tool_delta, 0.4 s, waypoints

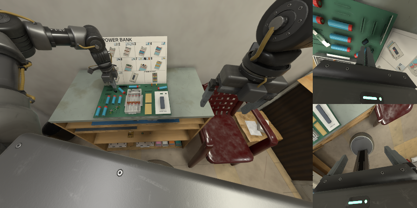R 204 259 177, 0 100 0, 98 0 -21, 110. L -272 484 491, 1 100 -1, -4 1 100, 4. Base. Camera 1430, 0 81 58, 100 0 0

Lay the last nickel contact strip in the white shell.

R500500500 L556548506499500500503 B500500500
